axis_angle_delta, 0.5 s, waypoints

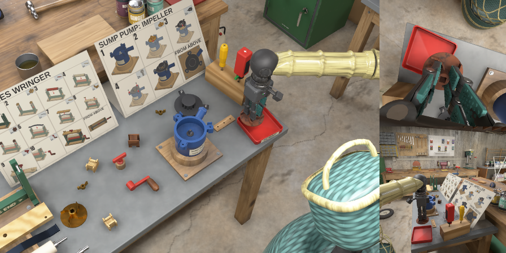R 641 -257 121, 0 1 -100, -13 99 1, 18. Base. Camera -73 480 1371, 49 -33 -80, -52 -85 3

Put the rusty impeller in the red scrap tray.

position: -0.6 -4.6 -4.0; rotation: -0.85 -0.47 -0.24 0.1; gripper: 0.0
base: 0.0 0.0 0.0
